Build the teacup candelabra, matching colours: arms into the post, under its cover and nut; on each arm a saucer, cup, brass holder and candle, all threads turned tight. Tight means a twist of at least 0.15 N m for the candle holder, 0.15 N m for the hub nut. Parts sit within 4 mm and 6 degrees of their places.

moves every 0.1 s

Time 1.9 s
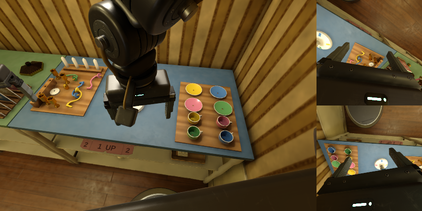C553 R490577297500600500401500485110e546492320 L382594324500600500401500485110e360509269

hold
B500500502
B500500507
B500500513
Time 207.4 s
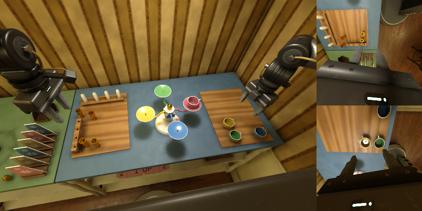C553 R607639348500600500530500405076e639548301 L427594311500600500491500400038e380495282

R545500487500546500500e519500471
R543502488500546500500
R540505489500546500500
R536509490500546499500
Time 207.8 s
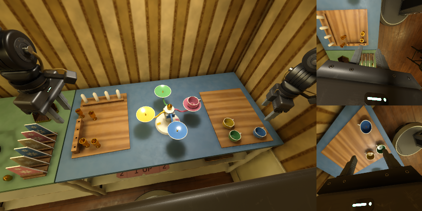C553 R625640342499600500463500407076e646550290 L427594311500600500491500400038e380495283

R531513491500546499500
R525519493500545500500
R521525494500546500500
R514532496500546500500
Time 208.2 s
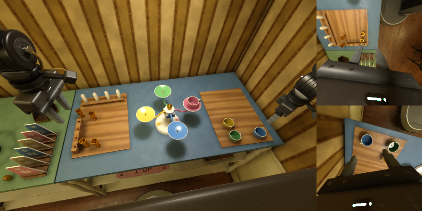C553 R636648339500600500413500450076e648553285 L427594311500600500491500400038e380495283

R508538498500546500500
R503543499500546500500
R500543500500544500500
R500538500500539500500e492517511
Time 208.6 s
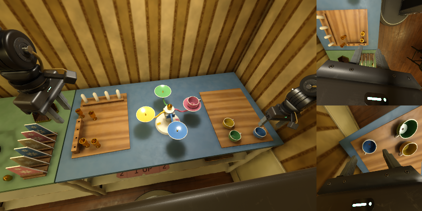C553 R638666338500600499401500516076e646560289 L427594311500600500491500400038e380495283

R500530500501531500500e493512510
R499517500501518500500e496507505
hold
hold
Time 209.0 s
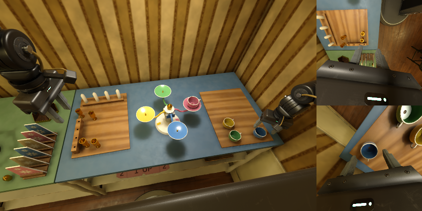C553 R638674338500600500410500544076e644564292 L427594311500600500491500400038e380495282

hold
hold
hold
R501510500
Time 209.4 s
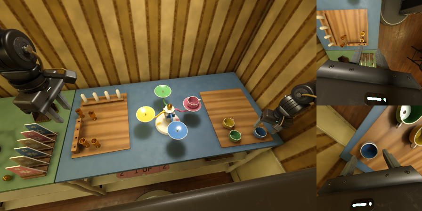C553 R638674338500600500410500544076e644564292 L427594311500600500491500400038e380495282

R501520499500499500500
R500524499
R500521500
R500515500
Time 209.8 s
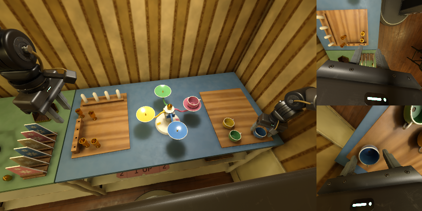C553 R638683338500600500410500543076e641569295 L427594311500600500491500400038e380495282

R500509500
R500505500
hold
hold
R500499500500500500460
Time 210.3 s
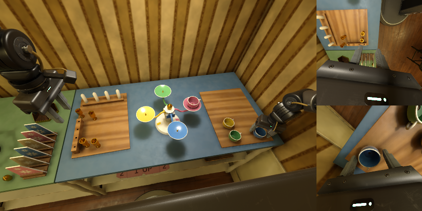C553 R639685338500600500410500543076e640570296 L427594311500600500491500400038e380495282

R500499500500500500460
R500499500500500500460
R499500500500500500460
R500500499500500500460
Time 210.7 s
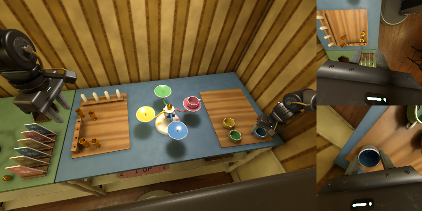C553 R638685338500600500410500543057e640570296 L427594311500600500491500400038e380495283

R500500499500500500490
R500500500500500500490
R500500500500500500490
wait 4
R500485500500499500500
R500469500500495500500
